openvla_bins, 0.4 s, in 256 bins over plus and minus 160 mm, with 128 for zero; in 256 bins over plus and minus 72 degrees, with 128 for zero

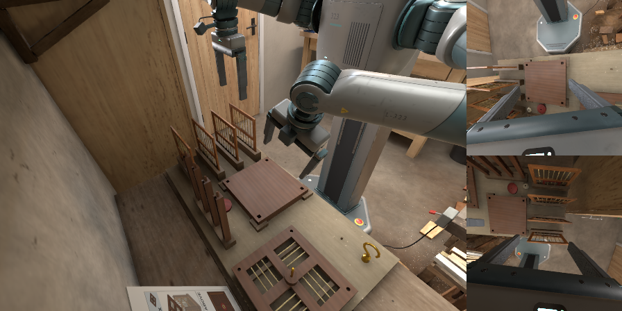R -3 -225 735, 9 75 65, -48 -54 69, 128. L 144 2 606, 1 46 89, 64 68 -36, 128. Base. Camera 623, -9 -75 -65

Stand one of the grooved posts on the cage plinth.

128 128 128 128 128 128 255 120 121 131 115 134 131 255 128 128 128
